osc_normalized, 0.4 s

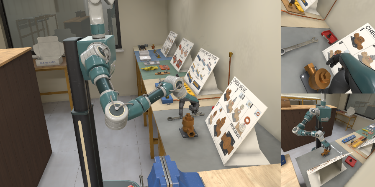R 513 -128 110, 0 1 -100, 77 64 1, 72, tips 15 3 125, 24 90 126, 7 90 125, -10 40 66, -21 39 60. Base. Camera 434 -1358 684, -12 93 -34, 99 11 -6

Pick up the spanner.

[0.042, -0.021, 0.098, 0.001, -0.002, 0.233, -0.50, 0.000, 0.000, 0.000, 0.000, 0.000, 0.000, 0.000, 0.000, 0.000, 0.000, 0.000, 0.000, 0.000, 0.000, 0.000, 0.000, 0.000, 0.000]
